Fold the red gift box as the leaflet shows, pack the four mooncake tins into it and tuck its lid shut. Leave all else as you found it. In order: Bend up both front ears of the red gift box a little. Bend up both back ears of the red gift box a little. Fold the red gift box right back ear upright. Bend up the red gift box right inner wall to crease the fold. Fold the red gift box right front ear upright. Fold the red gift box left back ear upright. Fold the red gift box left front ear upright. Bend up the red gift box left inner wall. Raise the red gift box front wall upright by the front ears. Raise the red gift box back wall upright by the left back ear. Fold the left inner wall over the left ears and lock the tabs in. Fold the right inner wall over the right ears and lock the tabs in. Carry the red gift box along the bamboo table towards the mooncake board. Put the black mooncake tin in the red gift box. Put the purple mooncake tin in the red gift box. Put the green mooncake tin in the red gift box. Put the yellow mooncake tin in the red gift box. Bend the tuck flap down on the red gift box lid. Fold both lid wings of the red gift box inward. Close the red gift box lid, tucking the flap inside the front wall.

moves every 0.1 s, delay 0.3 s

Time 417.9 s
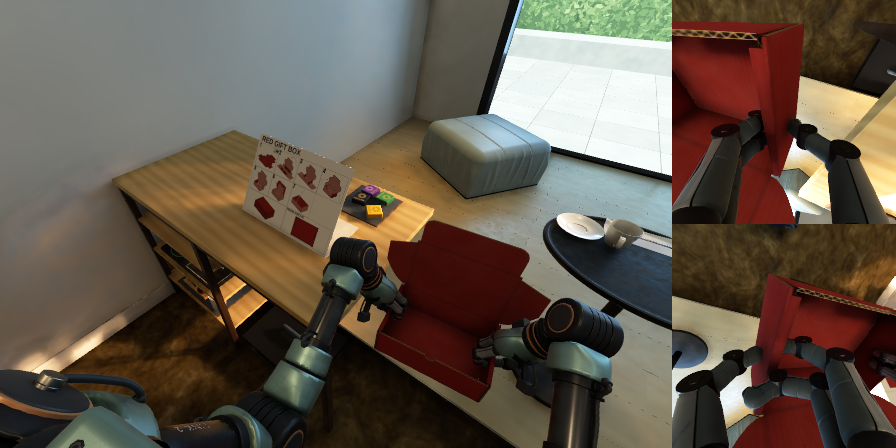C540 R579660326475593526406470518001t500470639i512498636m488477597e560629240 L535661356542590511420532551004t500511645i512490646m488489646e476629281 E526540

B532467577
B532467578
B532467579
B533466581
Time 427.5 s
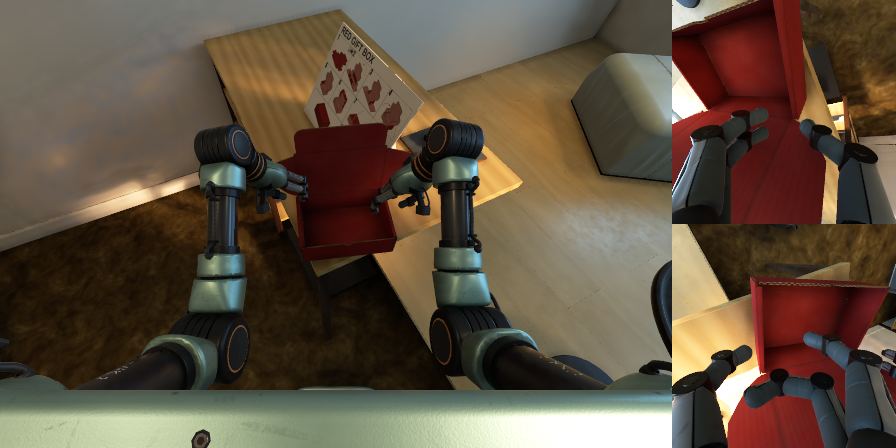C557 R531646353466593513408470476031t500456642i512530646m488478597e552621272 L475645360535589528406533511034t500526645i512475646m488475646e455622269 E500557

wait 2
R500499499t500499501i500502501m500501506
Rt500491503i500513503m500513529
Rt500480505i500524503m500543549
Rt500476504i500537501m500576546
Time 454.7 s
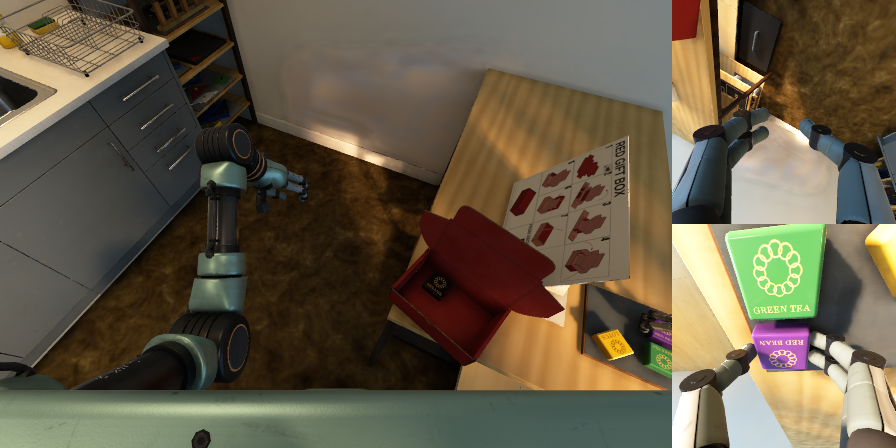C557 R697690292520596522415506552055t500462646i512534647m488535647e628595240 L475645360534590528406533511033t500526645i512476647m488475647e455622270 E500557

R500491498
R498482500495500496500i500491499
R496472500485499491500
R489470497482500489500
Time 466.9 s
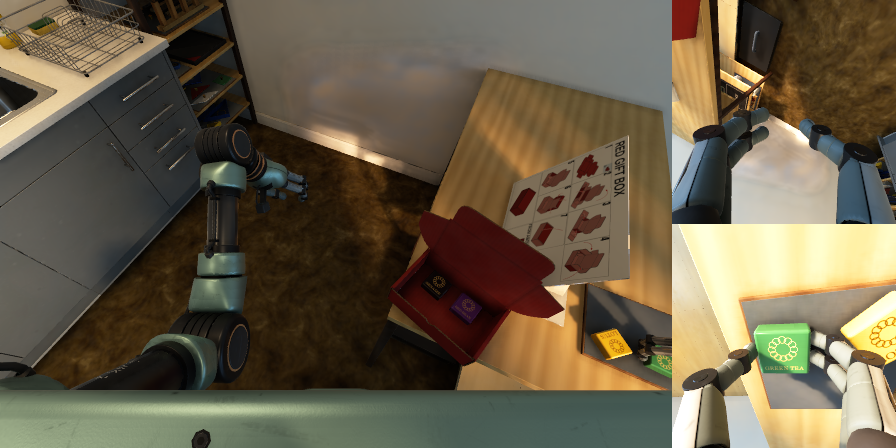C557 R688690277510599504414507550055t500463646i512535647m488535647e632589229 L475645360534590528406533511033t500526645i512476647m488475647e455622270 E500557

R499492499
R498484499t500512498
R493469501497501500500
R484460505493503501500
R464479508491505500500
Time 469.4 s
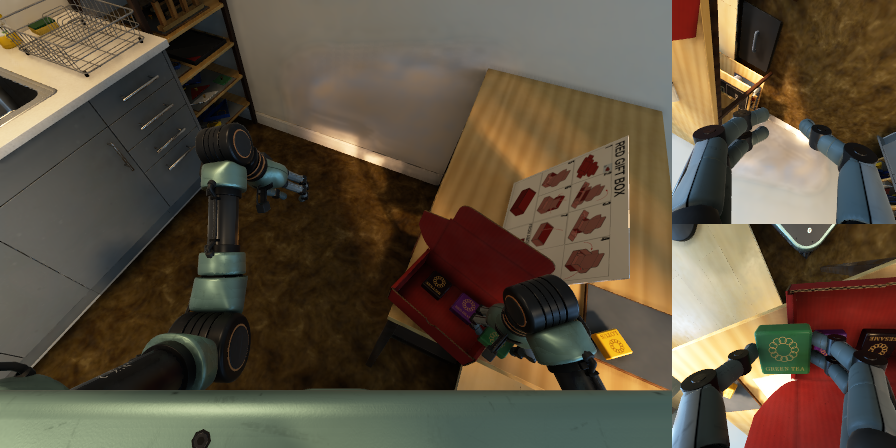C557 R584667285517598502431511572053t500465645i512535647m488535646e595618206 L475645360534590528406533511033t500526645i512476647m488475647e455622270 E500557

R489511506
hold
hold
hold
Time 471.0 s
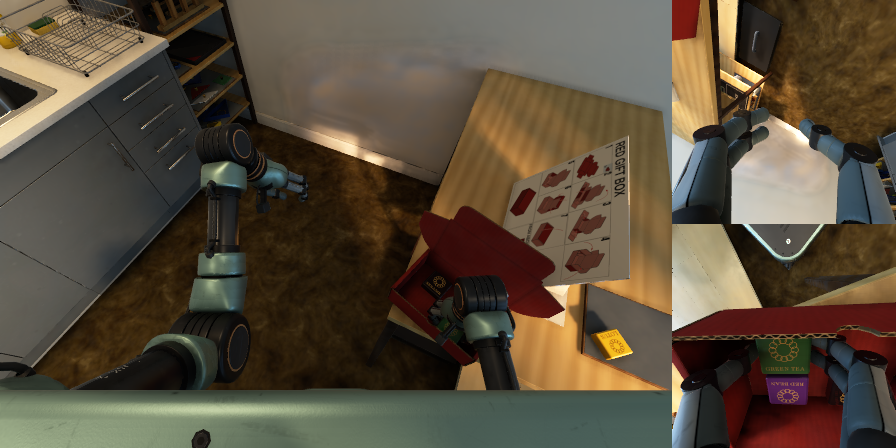C557 R571690294511599501430507571053t500465645i512535647m488535646e566629214 L475645360534590528406533511033t500526645i512476647m488475647e455622270 E500557

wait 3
R500500500
hold
R500499499
hold
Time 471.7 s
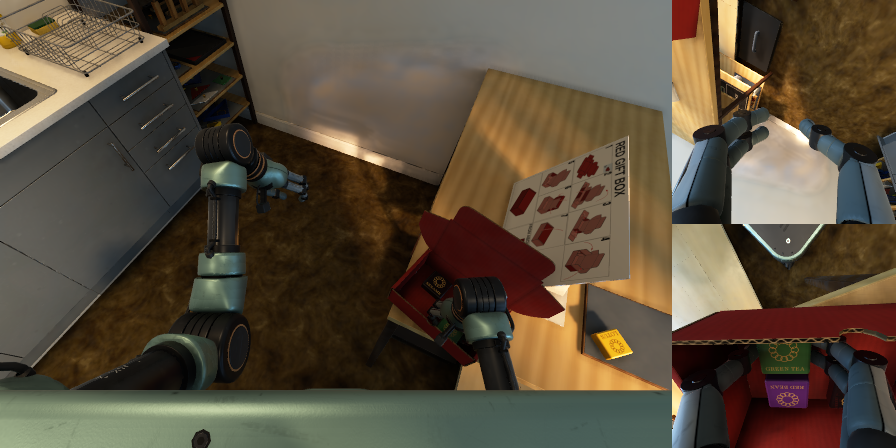C557 R571691294511599501430507571053t500465645i512535647m488535646e566629214 L475645360534590528406533511033t500526645i512476647m488475647e455622270 E500557

hold
R500499499t500509498i500493499m500493499
Rt500503500i500498500m500498500
Rt500499500i500501500m500501500
Rt500498500i500502500m500502500
Rt500497500i500503500m500503500
Ri500503500m500503500
Rt500498500i500502500m500502500
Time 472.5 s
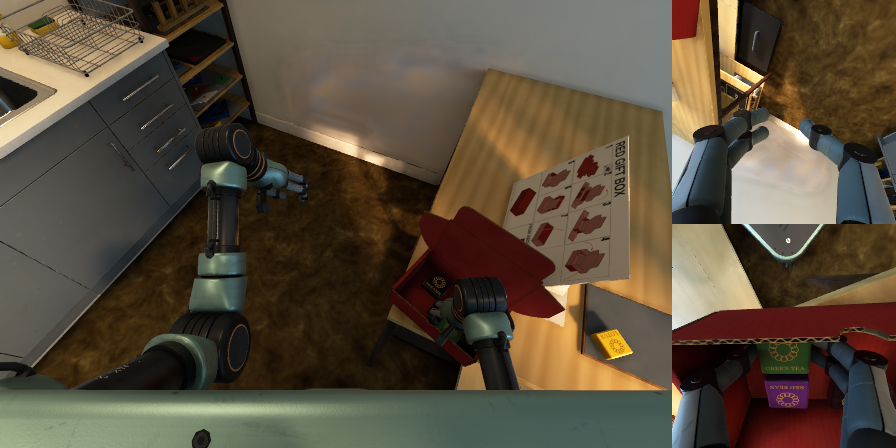C557 R571691294511599501430507571056t500463646i512536647m488536646e566629214 L475645360534590528406533511033t500526645i512476647m488475647e455622270 E500557

hold
R500498499
R500493499
R500485499t500499500
R500472499
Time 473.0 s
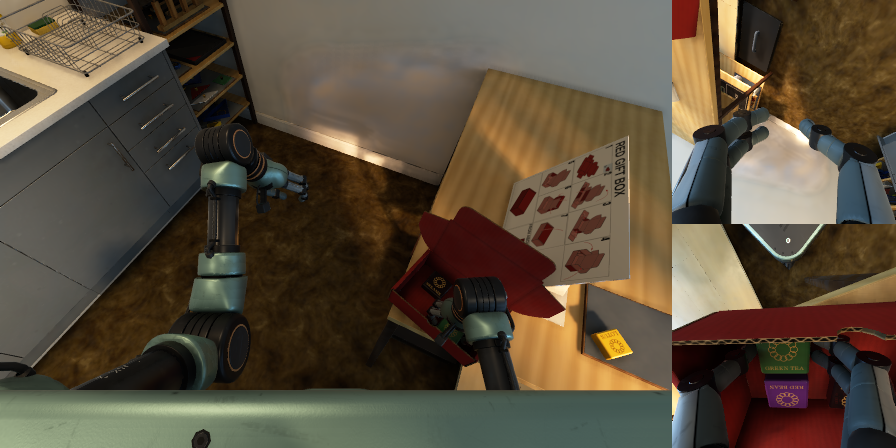C557 R571691294511599501430507571061t500461646i512539647m488539646e566629214 L475645360534590528406533511033t500526645i512476647m488475647e455622270 E500557

R501461498
R509457491499500499500
R520460484498499498500
R530477476497499497500
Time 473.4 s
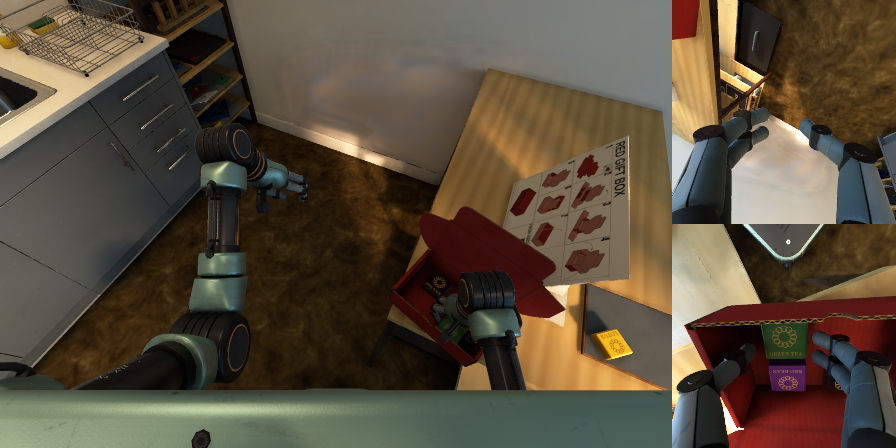C557 R571682294511599501430507571062t500460646i512539647m488539646e567628214 L475645360534590528406533511033t500526645i512476647m488475647e455622270 E500557

R538493470497498496500
R538501470497498497500
R536502472497498497500
R534502474497499496500
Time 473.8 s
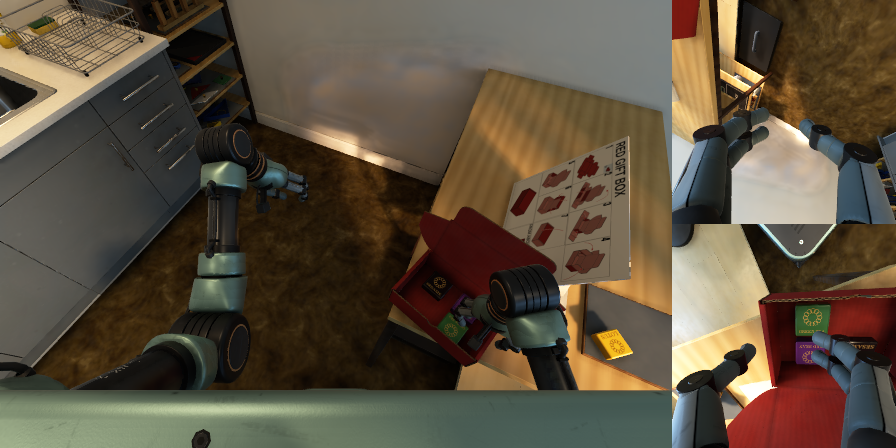C557 R582669286515599499429511570062t500460646i512539647m488539646e584624211 L475645360535590528406533511033t500526645i512476647m488475647e455622270 E500557

R537505474495499495500
R546511473492499492500
R552514476490501492500
R556513478487503493500
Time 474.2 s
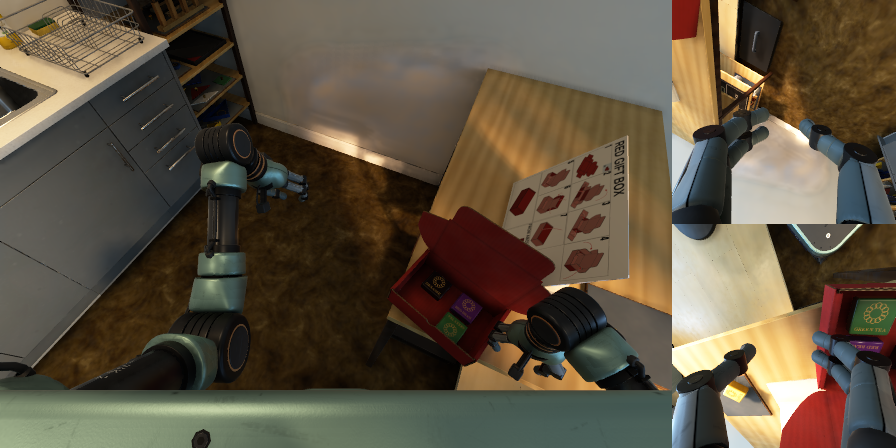C557 R598671274520598494428519567062t500460646i512539647m488539646e615603206 L475645360534590528406533511033t500526645i512476647m488475647e455622270 E500557

R556510481486506498500
R556505482487510503500
R558501488489514505500
R558499500494517506500
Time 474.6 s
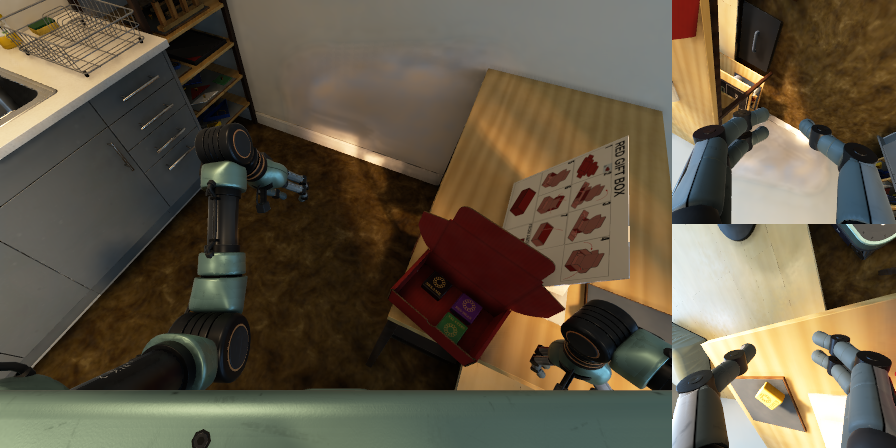C557 R621677264529593477433537564062t500460646i512539647m488539646e631584213 L475645360534590528406533511033t500526645i512476647m488475647e455622270 E500557

R553498516503519506500
R544497534513521505500
R535497543518521503500
R531497545521520502500
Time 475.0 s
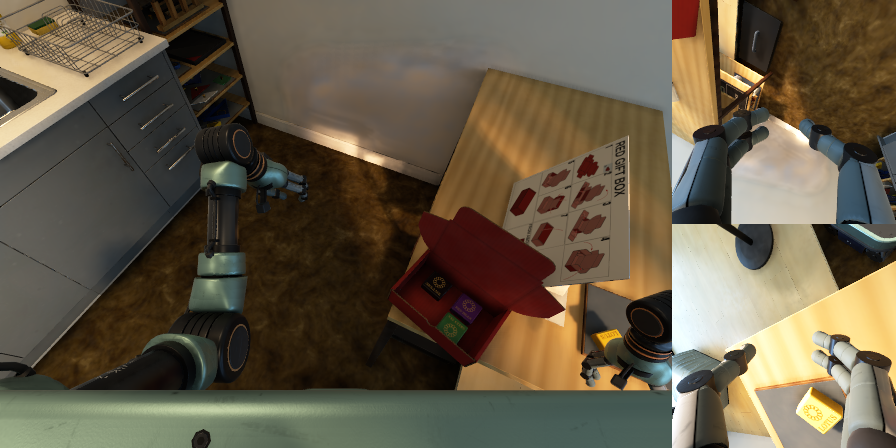C557 R647678261515591461445540573062t500460646i512539647m488539646e639569226 L475645360534590528406533511033t500526645i512476647m488475647e455622270 E500557

R523502536523516504500
R513509520525510506500
R506509506521505504500
R502504500511502501500
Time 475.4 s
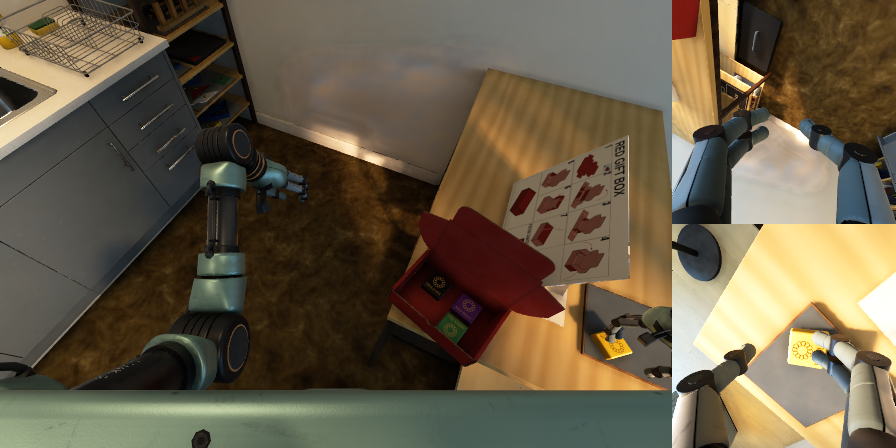C557 R662677281500599486470514594062t500460646i512539647m488539646e638572229 L475645360534590528406533511033t500526645i512476647m488475647e454622270 E500557

R499500499
hold
hold
hold
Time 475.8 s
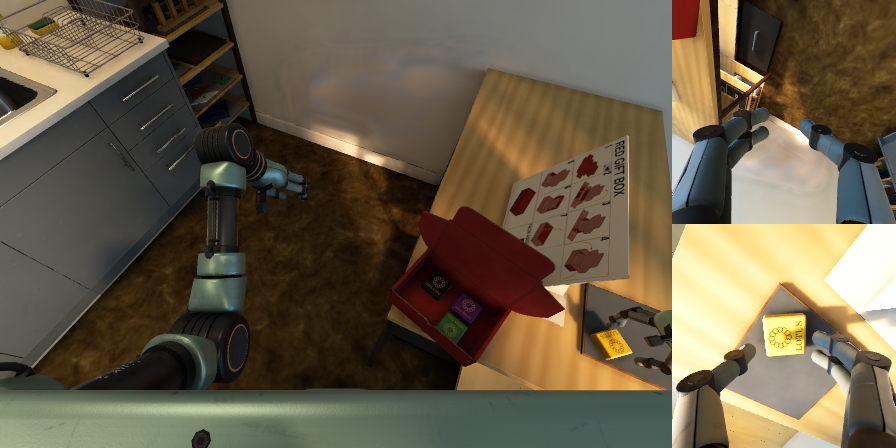C557 R665681285494599509476490597062t500460646i512539647m488539646e639568229 L475645360534590528406533511033t500526645i512476647m488475647e454622270 E500557

hold
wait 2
R498498498
hold
R498497498
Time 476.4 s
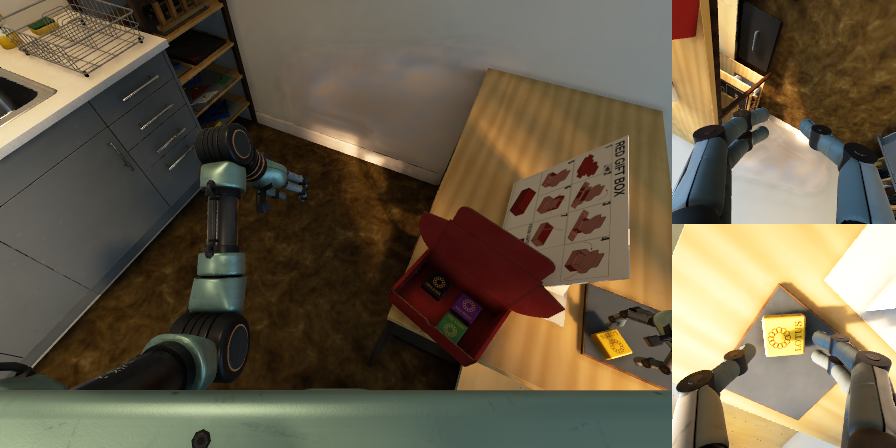C557 R665681285494599509476490597062t500460646i512539647m488539646e639568228 L475645360534590528406533511033t500526645i512476647m488475647e454622270 E500557

hold
hold
R498507500501501500500t500498500i500502500m500502500
R497514501
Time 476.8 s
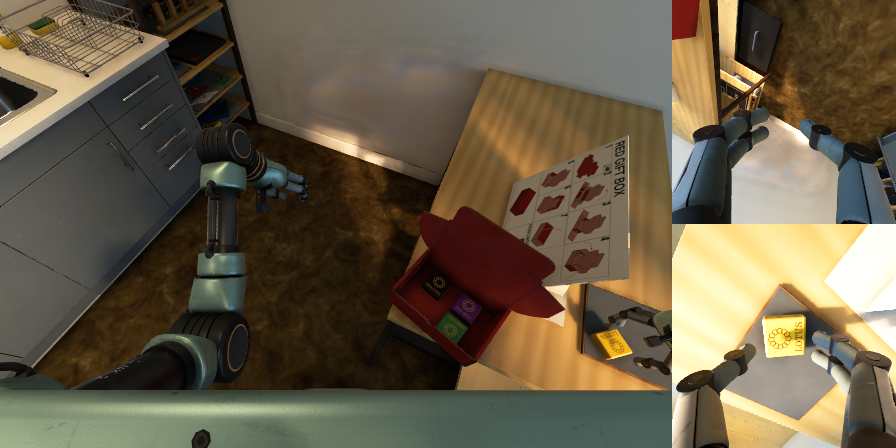C557 R665681285494599509476490597062t500460646i512539647m488539646e639567229 L475645360534590528406533511033t500526645i512476647m488475647e454622270 E500557

R497516500500501500500i500502500
R498514499
R499512499
R499509500
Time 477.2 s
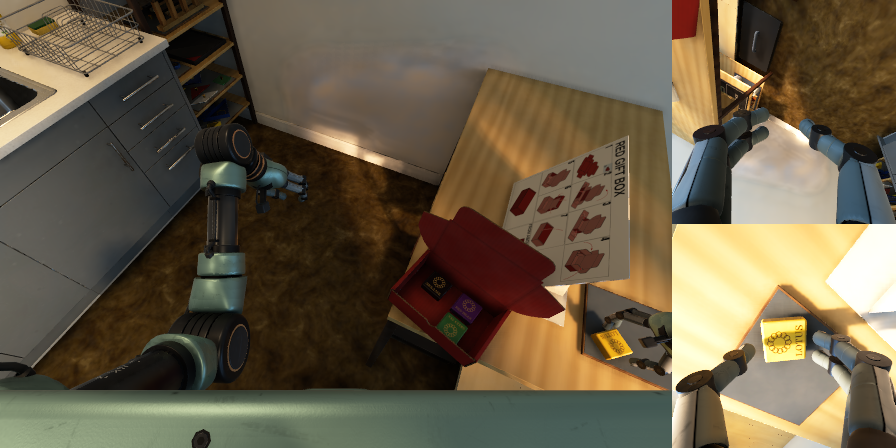C557 R664684285494599510477489597064t500459646i512540647m488540646e637575226 L475645360534590528406533511033t500526645i512476647m488475647e455622270 E500557

hold
R499500498
hold
hold
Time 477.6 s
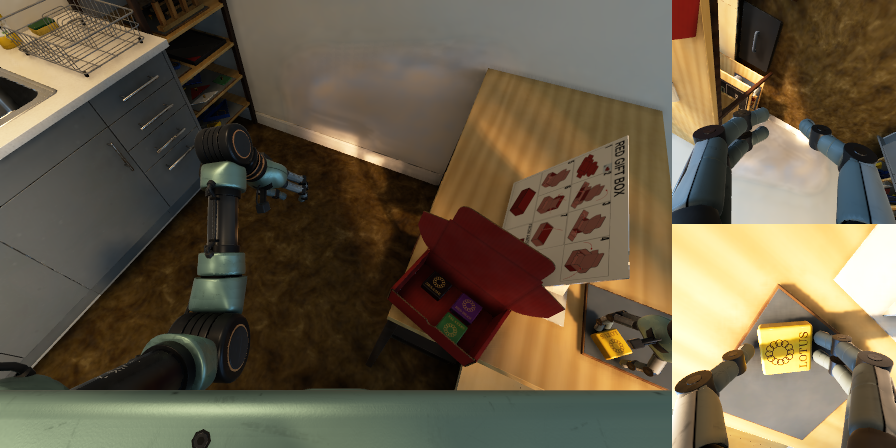C557 R664690285494599509477490597066t500458646i512541647m488541646e633585225 L475645360534590528406533511033t500526645i512476647m488475647e454622270 E500557

hold
hold
R499499500
hold
hold
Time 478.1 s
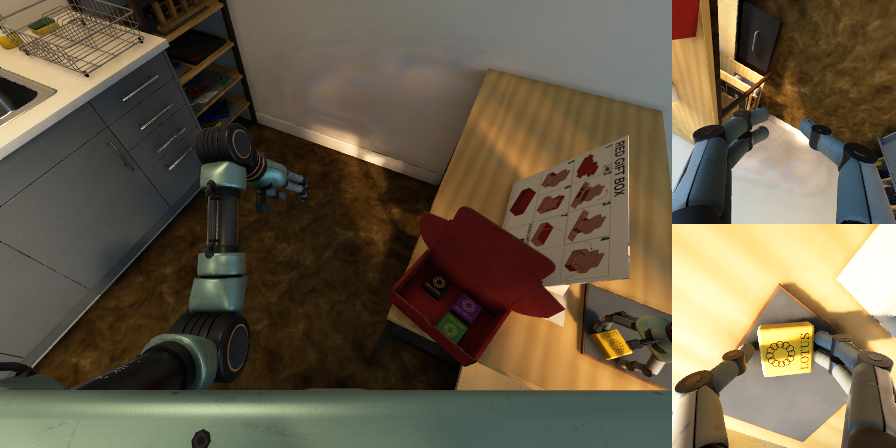C557 R664690285494599509477490597066t500458646i512541647m488541646e633585225 L475645360534590528406533511033t500526645i512476647m488475647e455622270 E500557

hold
Rt500508500i500492500m500492500
Rt500512500i500488500m500488500
Rt500512500i500488500m500488500
Rt500501500i500496500m500499500
Rt500505499i500498499m500498499
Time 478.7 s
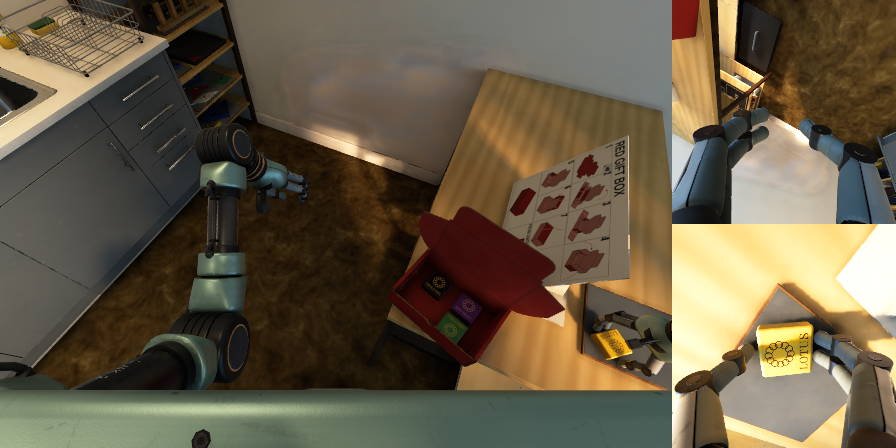C557 R664690285495599509477490597064t500459646i512540647m488540646e633585225 L475645360534590528406533511033t500526645i512476647m488475647e455622270 E500557

R499499499t500509498i500494499m500495499
Rt500513497i500492498m500491498
hold
R500495499i500490498m500490499
R500489499
R494478497496501504500
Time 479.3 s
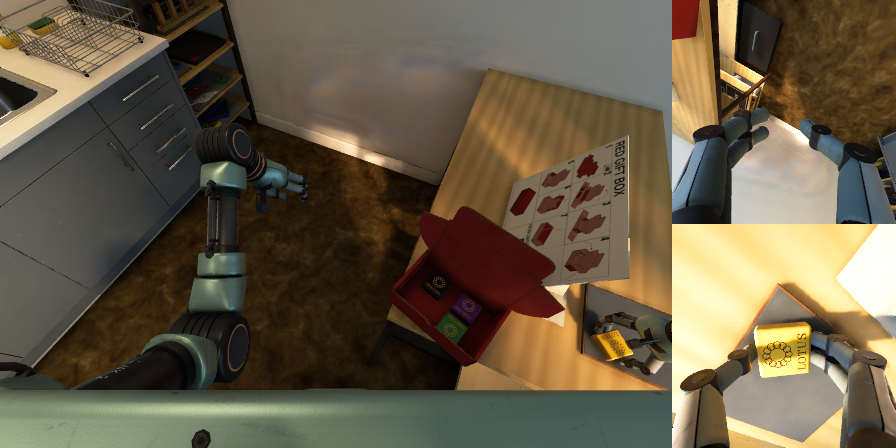C557 R664690285494599509477490597054t500464645i512535647m488535646e633585225 L475645360534590528406533511033t500526645i512476647m488475647e455622270 E500557

R487463492488501511500
R476460485483502516500
R463469477481503517500
R454481472482502517500
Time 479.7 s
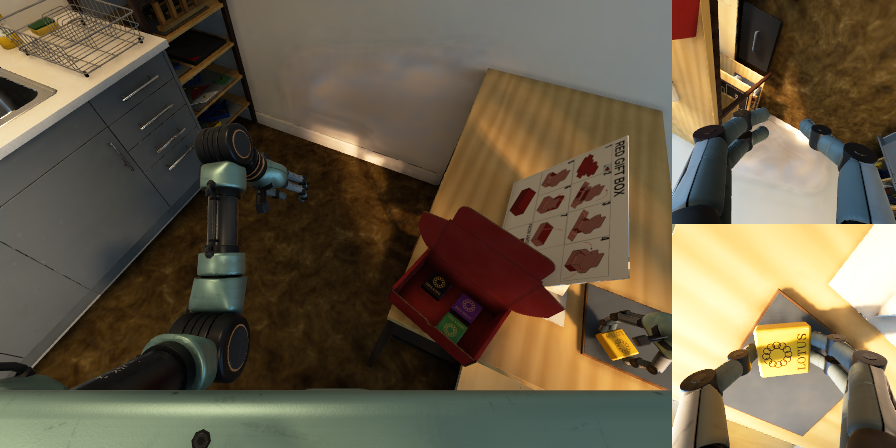C557 R662684284490599504479494597053t500464645i512535647m488535647e635580226 L475645360534590528406533511033t500526645i512476647m488475647e454622270 E500557

R449488472484500516500
R446496475490497514500
R446505479496495511500
R443509482500493509500
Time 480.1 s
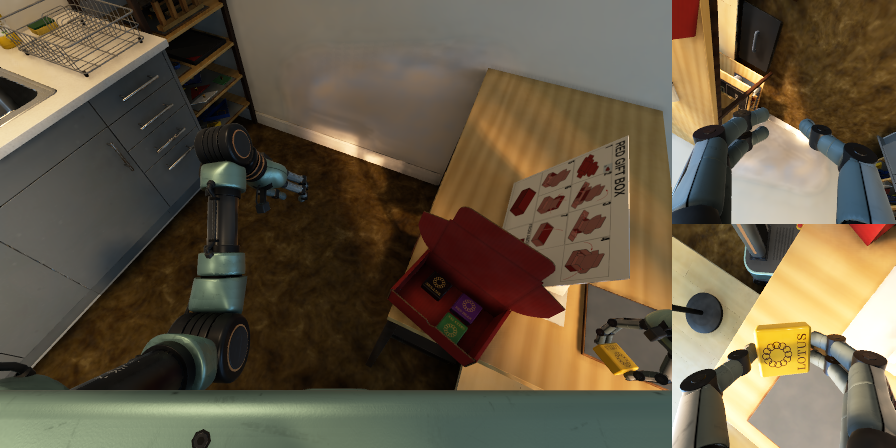C557 R646673274466592479480515597053t500464645i512535647m488535647e639570229 L475645360534590528406533511033t500526645i512476647m488475647e454622270 E500557

R442508485502490508500
R442501488504487506500
R442492491505483505500
R443485493506481504500
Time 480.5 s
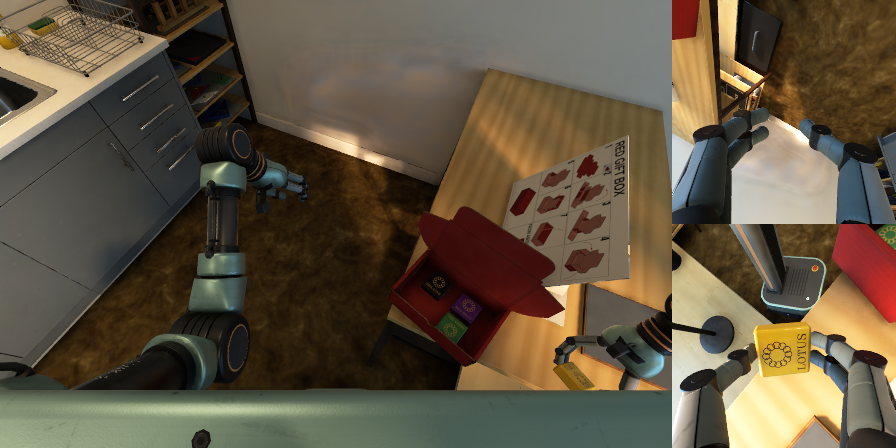C557 R621675266455584470469517594053t500464645i512535647m488535647e638571226 L475645360534590528406533511033t500526645i512476647m488475647e454622270 E500557

R442481494507480503500
R446482499507482501500
R451486510508485500500
R457489522510490497500
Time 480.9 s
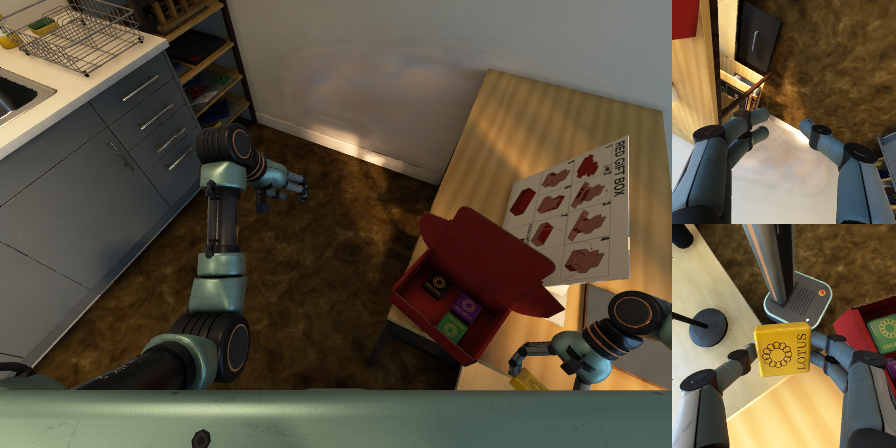C557 R596672262458584465444507583053t500464645i512535647m488535647e638572224 L475645360534590528406533511033t500526645i512476647m488475647e455622270 E500557

R465494535513496494500
R471498546515500492500
R474500549514501491500
R474500549514502491500
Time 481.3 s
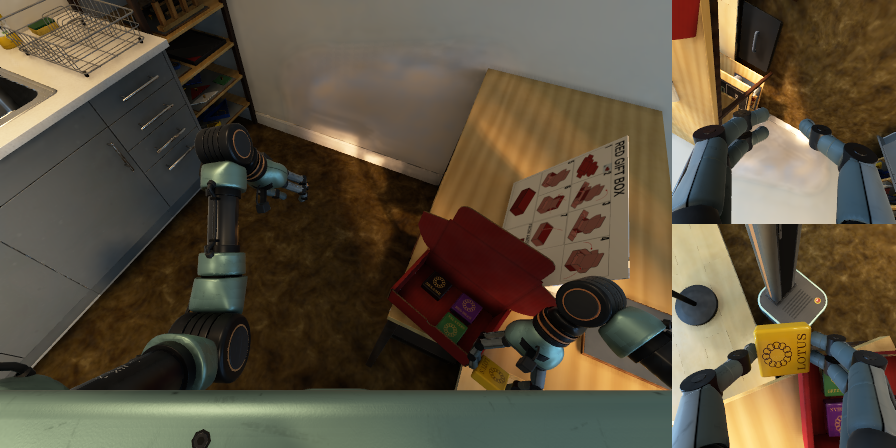C557 R576667269467589470429498571053t500464645i512535647m488535647e627592216 L475645360534590528406533511033t500526645i512476647m488475647e455622270 E500557

R473500550515502491500
R474502549515502491500
R477512543511501491500
R482521533506500493500
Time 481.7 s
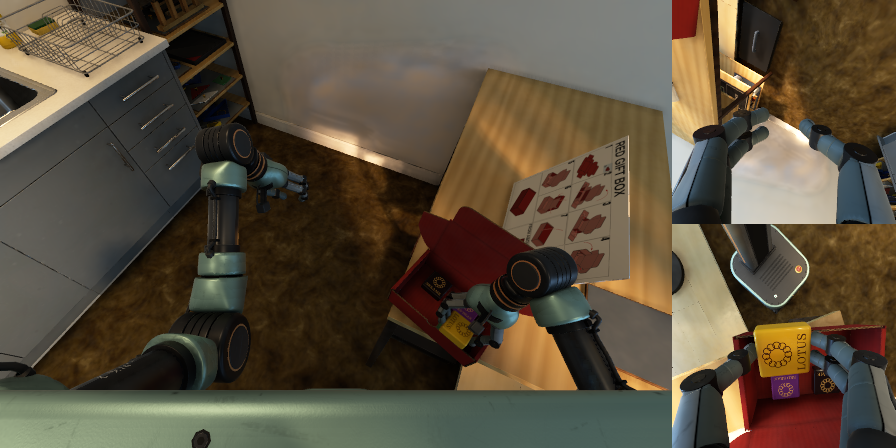C557 R565667291478597491430491571053t500464645i512535647m488535647e598621218 L475645360534590528406533511033t500526645i512476647m488475647e455622270 E500557

R489517519503500496500
R497506505
R501501499501500499500
hold
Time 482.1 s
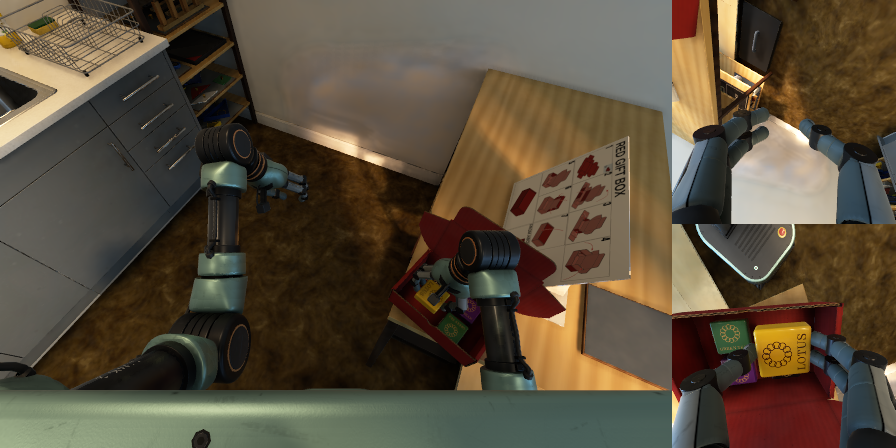C557 R557673309489599504430489571053t500464645i512535647m488535647e567631228 L475645360534590528406533511033t500526645i512476647m488475647e456622270 E500557

hold
hold
hold
hold
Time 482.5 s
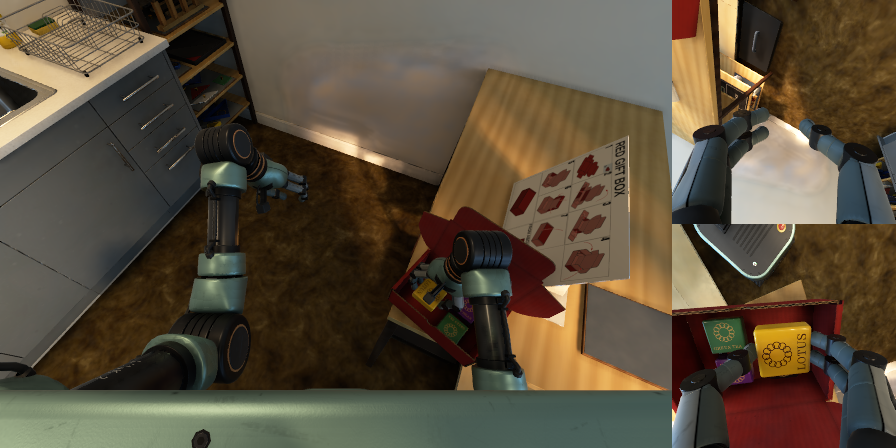C557 R556674310490599505430490571053t500464645i512535647m488535647e563631229 L475645360534590528406533511033t500526645i512476647m488475647e455622270 E500557

hold
R501500498
R501500499
hold
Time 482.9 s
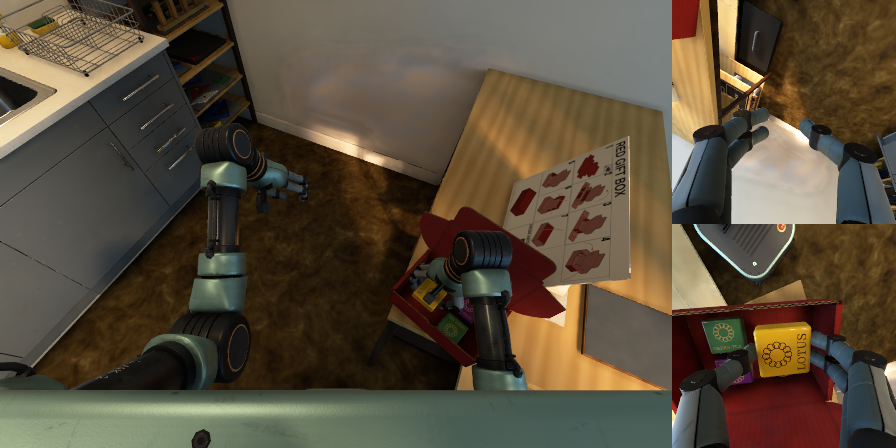C557 R557674310490599505430490571053t500464645i512535647m488535647e563631229 L475645360534590528406533511033t500526645i512476647m488475647e455622270 E500557

hold
hold
R500516498
R500532498500499500500
R500533498
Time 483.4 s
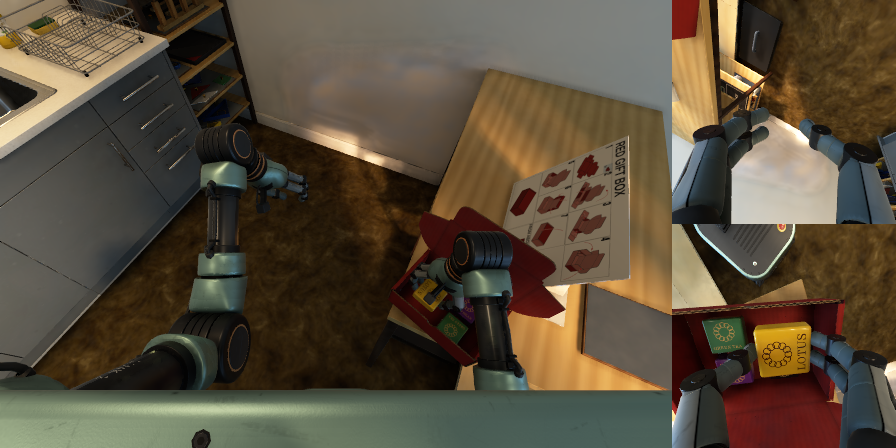C557 R557674310490599505430490571053t500464645i512535647m488535647e563631229 L475645360534590528406533511033t500526645i512476647m488475647e455622270 E500557

R499528499
R499520499
R500512499
R500505499
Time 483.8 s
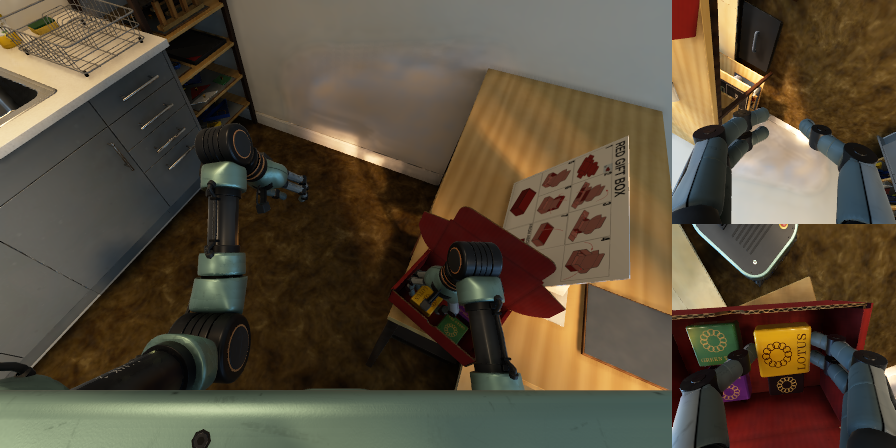C557 R557685310490599504429490570053t500464645i512535647m488535647e563631227 L475645360534590528406533511033t500526645i512476647m488475647e455622270 E500557

R500502499
hold
hold
hold
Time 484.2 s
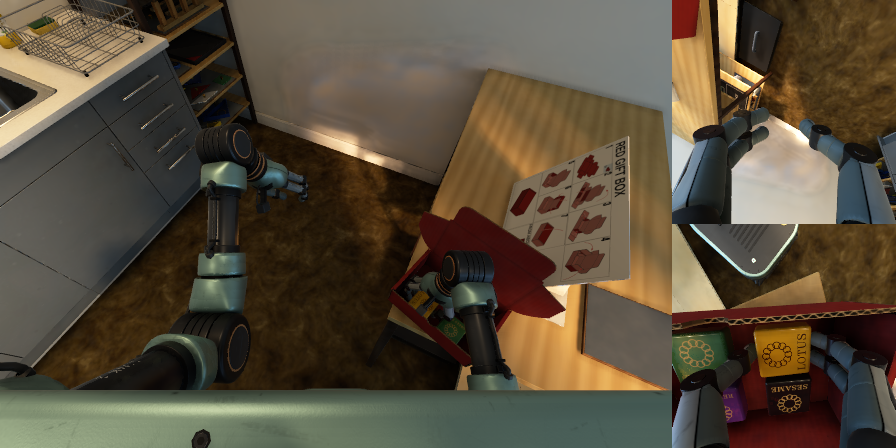C557 R557691310490599505429490570053t500464645i512535647m488535647e563631227 L475645360534590528406533511033t500526645i512476647m488475647e455622270 E500557

Rt500506499i500495499m500495499 L492493502494492495500
R500498499t500501500i500499500m500499500 L484487505487484489500
R499493499t500499500i500502500m500502500 L479486506485481487500
R499484499t500497500i500503500m500503500 L479486506485480487500
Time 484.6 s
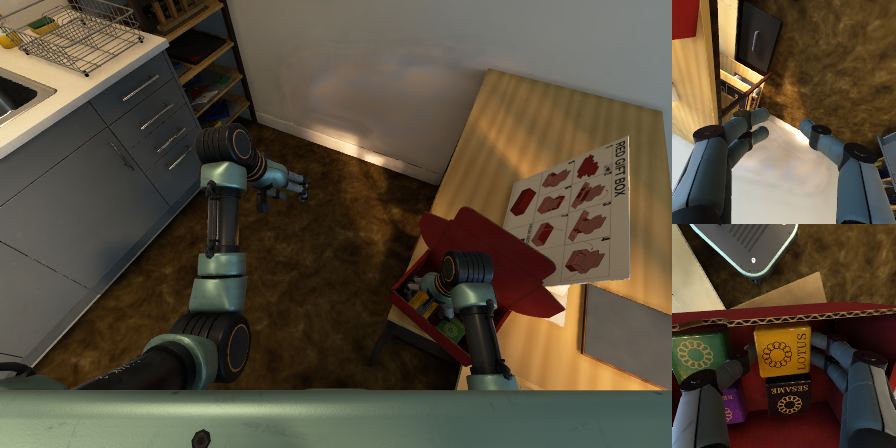C557 R557692310490599505429490570053t500464645i512535647m488535647e563631227 L475645360534590528406533511033t500526645i512476647m488475647e455622270 E500557

R500471499t500497500i500504500m500503500 L481485505485480487500
R500461499m500503500 L482485504485481487500
R500454499i500502500 L482486505485481487500
R499453501500502502500 L482486505485481487500
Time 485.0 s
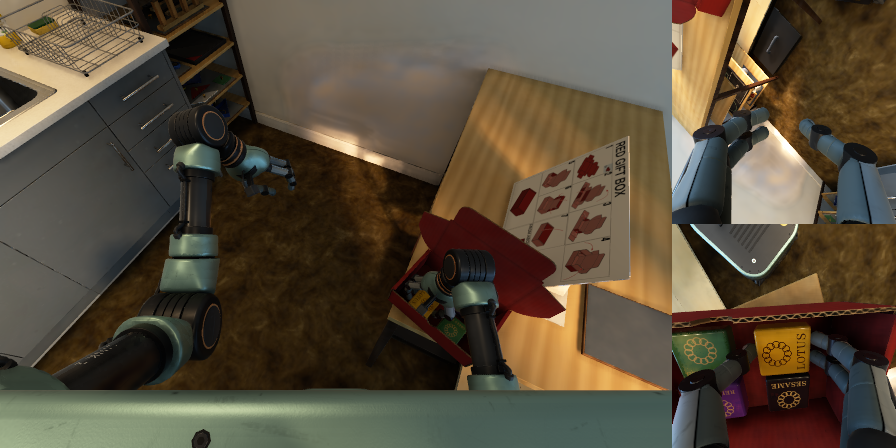C557 R557688309490599505429490570057t500462645i512536647m488536647e563631227 L468640363544588520415548478033t500526645i512476647m488475647e443618277 E500557

R493460513500509510500 L481486505485481487500
R486469524499515518500 L482486506486481488500
R485469528497519522500 L482486506485480487500
R486466525495519523500 L483486505485481487500
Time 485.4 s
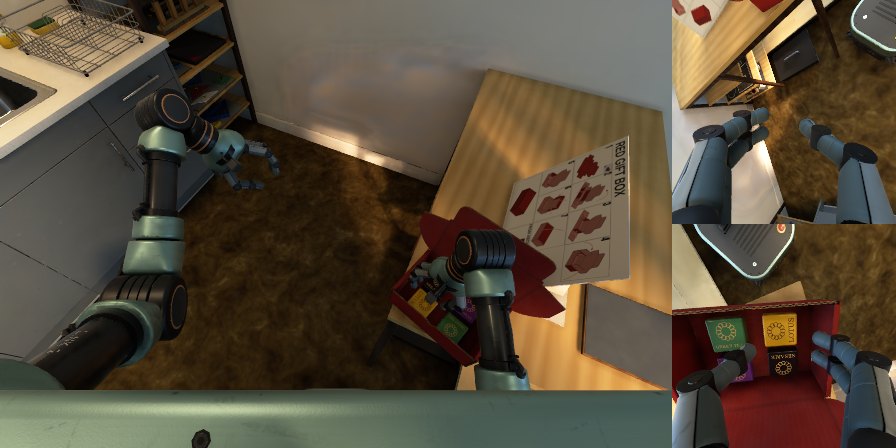C557 R557669310489599506430488571062t500460646i512539647m488539647e564631229 L460633365556582515437553444033t500526645i512476647m488475647e430614282 E500557

R488461521492518523500 L482486504485481488500
R490458516490517523500 L482486503486481488500
R493453512487516522500 L482486504486481487500
R495449509484515522500 L481486504485481487500
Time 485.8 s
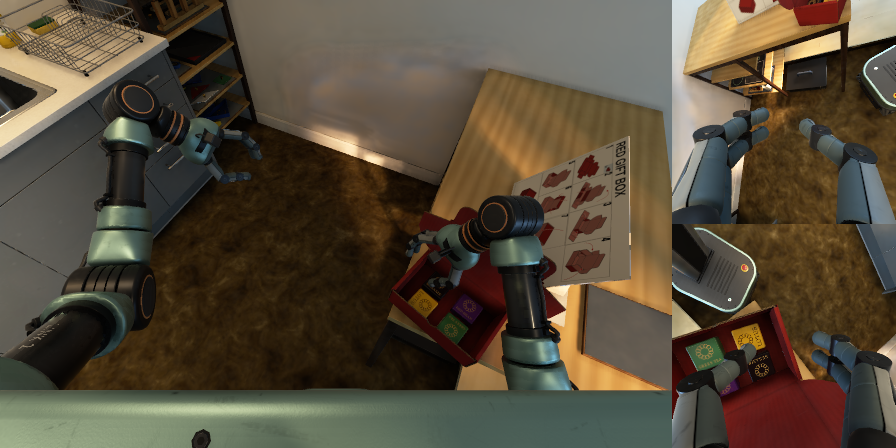C557 R550655321462592508457475586062t500460646i512539647m488539647e578629242 L452627368567573515468546418033t500526645i512476647m488475647e420609283 E500557

R497447506482514520500 L482486504486481488500
R499448503482512519500 L483487504486482488500
R500466500489507512500 L490492502491489492500
hold
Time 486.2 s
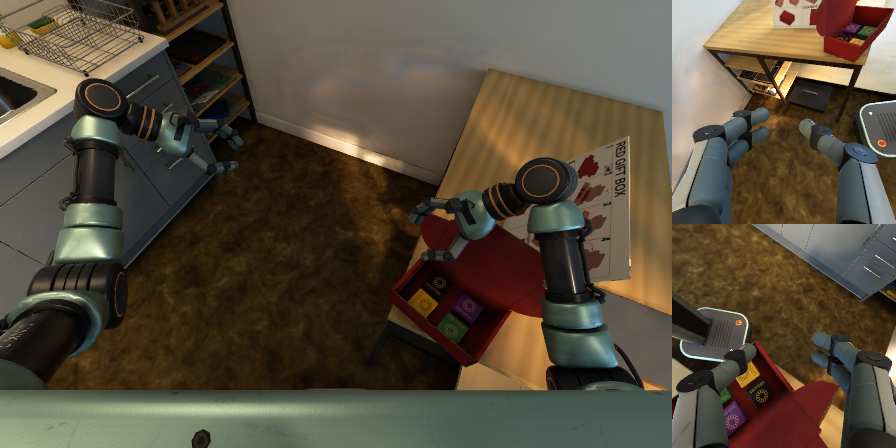C557 R546635327436577504487484598062t500460646i512539647m488539647e593623253 L444621370575563520501529404033t500526645i512476647m488475647e412606283 E500557

hold
R500500499500500501500
hold
hold
